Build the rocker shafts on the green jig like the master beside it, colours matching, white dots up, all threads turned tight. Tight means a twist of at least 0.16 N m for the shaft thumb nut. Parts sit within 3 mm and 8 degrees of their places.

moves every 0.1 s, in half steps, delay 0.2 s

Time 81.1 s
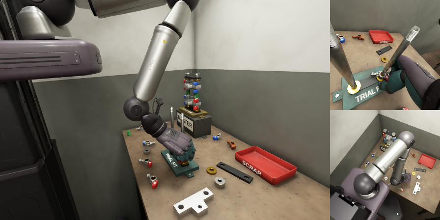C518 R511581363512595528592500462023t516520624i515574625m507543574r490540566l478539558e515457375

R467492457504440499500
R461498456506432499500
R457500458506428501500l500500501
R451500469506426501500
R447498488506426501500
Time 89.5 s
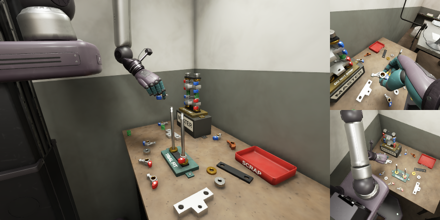C518 R495536410536590523554500416008t515530624i515561625m507545563r490542556l478542551e466404415

R508476422500582500500
R508488424500582502500
R506500430500578502500
R505510438500570500500
R503518448500558500500
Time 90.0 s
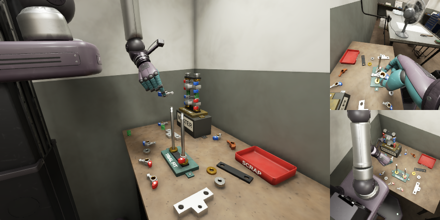C518 R497530394542591500500500400008t515530624i515561625m507545563r490542556l478542551e472399404

R501524462500542500500
R501522474500528500500
hold
hold
hold
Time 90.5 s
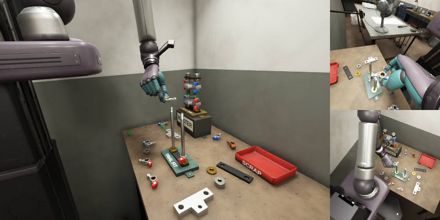C518 R498533384539591485463500407008t515530624i515561625m507545563r490542556l478542551e480402401

hold
Rt503518495i503485495r499501500
hold
hold
hold
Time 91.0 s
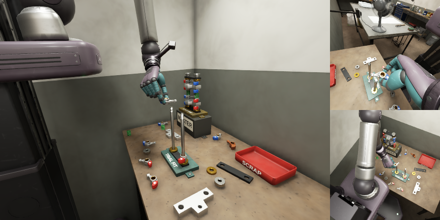C518 R498534383539591483460500408008t515530624i516561625m507545563r490542556l478542551e481403401

hold
R514502502503502496500
R525506507503502494500
R527514507503502494500
R522522504503502496500
R510526502
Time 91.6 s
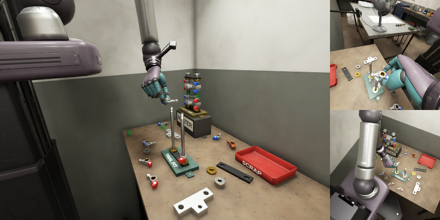C518 R500535384540590484460502408008t516531624i516562626m507545563r490543556l478542551e482404401

R504530501
R500534500
R500538498
R498558498e518552534
R498578498e523570543
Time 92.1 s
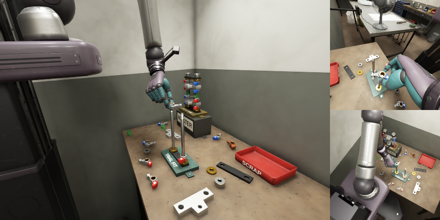C518 R503540385541590484459503409008t516531624i516562626m507545563r490543556l478542551e485409403

R498598498e528592550
R498610498
R501616496
R499618496
R498614498
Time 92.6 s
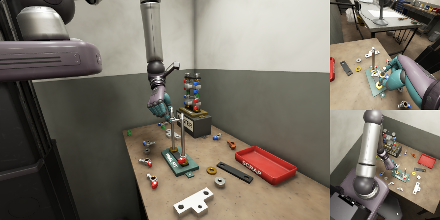C518 R502556385541590484459503409008t515531624i516562626m507545563r490543556l478542551e490423411

R498604498
R498584498
R498562498
R498538498
hold
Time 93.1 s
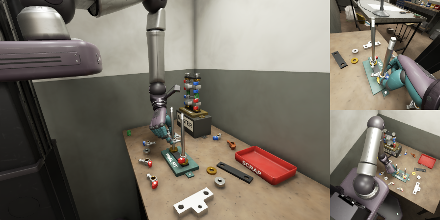C518 R502578385541590484459503409008t515531624i516562626m507545563r490543556l478542551e494445417

hold
hold
hold
Rt503513496i501486496
R500500498t501505499i500495499
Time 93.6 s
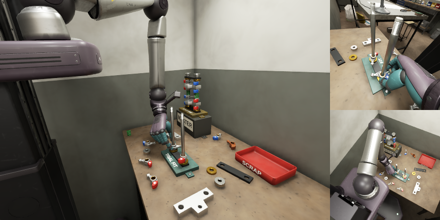C518 R502583385541590484459503409008t516531624i517562626m507545563r490543556l478542551e494450418

Rt500499500i500501500
Rt500497500i501503500
Rt500495500i501505500
Rt499485500i500516500m500499505r500499504l500500502
Rt499487500i499514499m500498507l501498505
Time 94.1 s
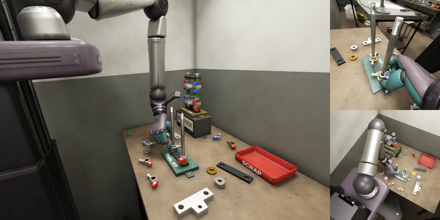C518 R502583385541590484459503409011t516528624i516565626m507545563r490543556l478542551e494450418

Rt500491500i499509499m499499509r501497504l500499503
Rt500498500m499500506r500499505l501498505
Rm499501504r500499505
R498496498m500500502l501499504
R498482500r500500502e493484505
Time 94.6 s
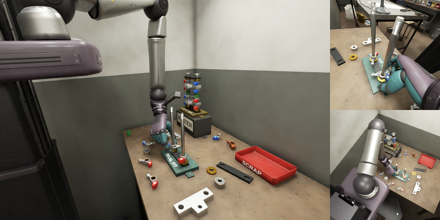C518 R503583385541590484459503409030t515516624i516578625m506543573r490540563l479539557e494450418

R495464503498496502500m500500501r500500501
R481452527497480504500r500500501
R463450556497462506500
R462460587499446506500
R471470607499436506500
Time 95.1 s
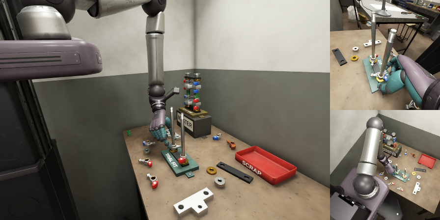C518 R501578387541590486464502407030t515516625i516578625m506544574r490540566l479539559e492446419

R483482615499430508500
R493488619499426508500
R502496616501426508500e433492543
R507504609499426508500
R512522592499434506500
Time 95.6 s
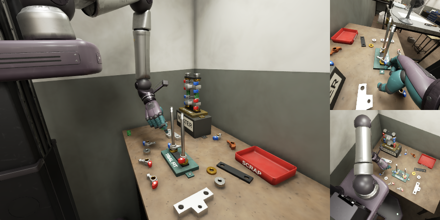C518 R497573409538592503509500400030t515516625i516578625m506544574r490540566l479539559e479440429

R514540572499444506500
R510548545499462504500
R506546523500478502500
R503532509
hold
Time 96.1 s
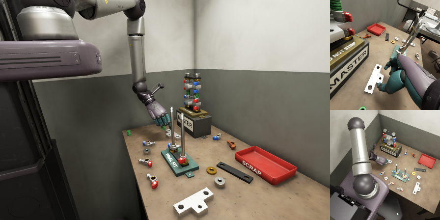C518 R499580426530594516547500412030t515516625i516578625m506544574r490540566l479539559e470445436

hold
hold
R498500498
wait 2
R501510494
R504520489
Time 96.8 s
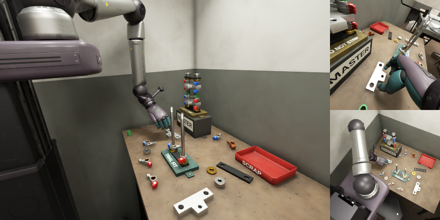C518 R499582427530594517549500413030t515516625i516578625m506544574r490540566l479539559e470447436

R505532485
R504538487
R502536490
R501530492
R501518496
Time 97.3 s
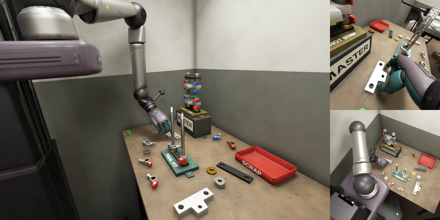C518 R500587425530594517548500413030t515516625i516578625m506544574r490540566l479539559e470452437

hold
hold
R498500498
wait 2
Rt500512500i499489500
hold
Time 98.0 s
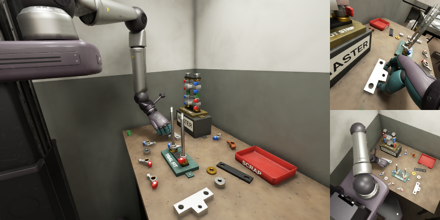C518 R500591425530594517548500413030t515516625i516578625m506544574r490540566l479539559e470456437

Rt500507500i500489500
Rt500505498i501496499r500500499
Rt501514496i502486496m500500497r500500497l500500498
Rt502524492i503478493
R498490498t502524493i503478493m500500497r500500497l501500497
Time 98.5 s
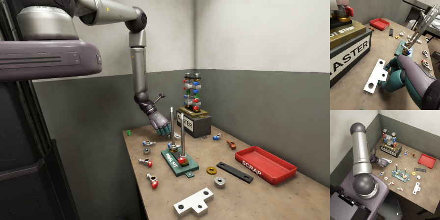C518 R500591425530594517548500413019t515523624i515571625m506544574r490540566l479539559e470456437

R500472498t503525493i504476493m500500497r500500497
R501446492m500500497l501501497
R504420478i503476492m500500497r500500497
R505394462m500500497l500500498e495396483
R507372448m500500497r500501497l500500498e491376472
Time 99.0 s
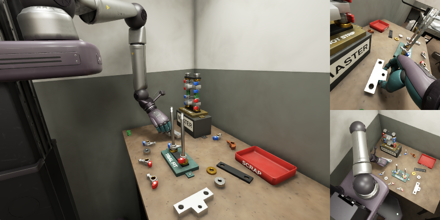C518 R500586424530594517549500413017t515525624i517570625m506544569r490540561l479540555e471452437

R509360439
R510354433m500500497r500501498l500501498
R509356424500500498500
R511358419500502498500
R511366406503504496500t504525492m500501499r500501499l500501499
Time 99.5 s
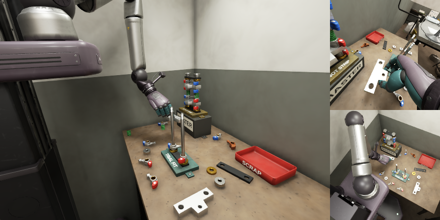C518 R502560414530594517549500413017t515525624i516570625m506544564r490541558l479540552e470428430

R511378394503508494500
R511396380504512491500
R510418368504514489500r499501499
R510446368504516489500
R508474377504514491500
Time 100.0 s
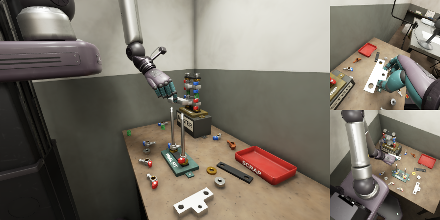C518 R505534392535592517544500410018t516525624i516570625m506545563r490542556l478542551e466400411

R505498405503512492500
R501514435
R500520464
R497514481500502498500
hold
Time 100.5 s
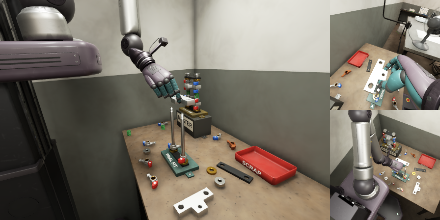C518 R507533374540590517538500407018t516525624i516570625m506545563r490543556l478542551e474402407

hold
R498500498
hold
hold
hold
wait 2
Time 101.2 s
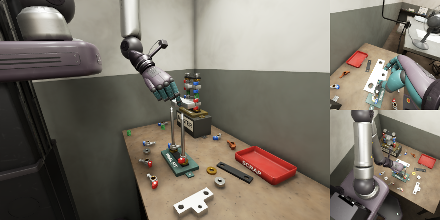C518 R507534373541590516537500407018t516525624i516570625m506545563r490543556l478542551e475403408

R496498497
R492500497
R487500494
R485502493500502500500
R483502493
R485502495
R485502495502502500500e496504509
R485502495e498506510
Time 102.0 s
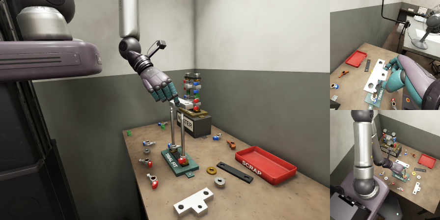C518 R505534373541590516537500407018t516525624i516570625m506545563r490543556l478542551e475404408

R485502495500502500500
R487504496
R489508494
R493512495
R495514495
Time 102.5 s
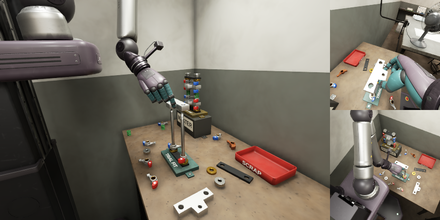C518 R502535372541590516536500407018t516525624i516570625m506545563r490543556l478542551e475405410

R496514497
R496514497
R496514497
R498514498
R498514498
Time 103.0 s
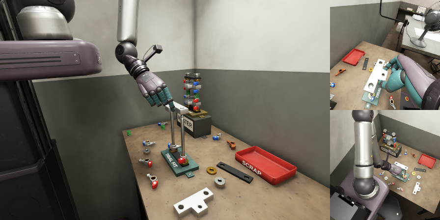C518 R501538372541590515535500406018t516525624i516570625m506545563r490543556l478542551e478410412

R498514498
R498512498
R499514496
R499514496
R499514496
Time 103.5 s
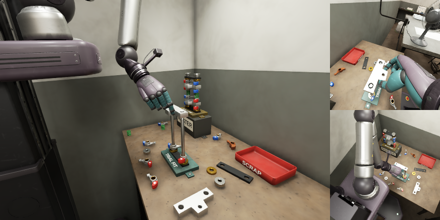C518 R501541372541590515535500406018t516525624i516570625m506545563r490543556l478542551e479413414

R498514498
R498514498
hold
Rt504524492
hold
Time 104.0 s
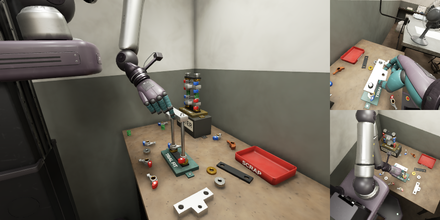C518 R501544372541590515535500406018t516525624i516570625m506545563r490543556l478542551e481417415

R498500498
hold
hold
R500514498
R500534498
